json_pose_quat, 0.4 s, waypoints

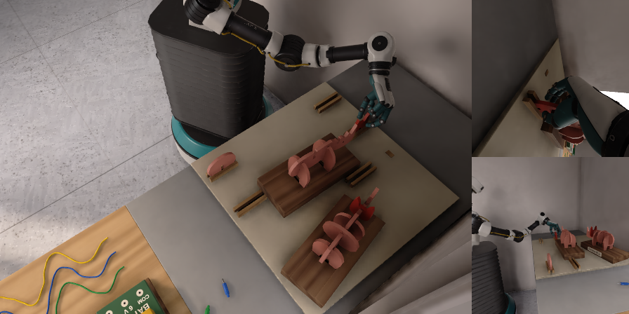R 669 -284 63, -33 -55 -77, 86 -50 0, 24, tips 15 27 124, 24 66 125, 6 66 125, -10 40 65, -21 39 60. Base. Camera 617 -1078 1008, -24 46 -85, 91 41 -3
{"arm": {"position": [0.669, -0.284, 0.063], "rotation": [0.168, 0.815, 0.469, -0.297], "gripper": 0.024, "thumb": [0.015, 0.027, 0.124], "index": [0.024, 0.066, 0.125], "middle": [0.006, 0.066, 0.125], "ring": [-0.010, 0.040, 0.065], "little": [-0.021, 0.039, 0.060]}, "base": [0.000, 0.000, 0.000]}

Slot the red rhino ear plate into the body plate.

{"arm": {"position": [0.668, -0.283, 0.063], "gripper": 0.015, "thumb": [0.021, 0.034, 0.125], "index": [0.022, 0.062, 0.125], "middle": [0.004, 0.067, 0.125], "ring": [-0.010, 0.040, 0.066], "little": [-0.020, 0.038, 0.059]}}
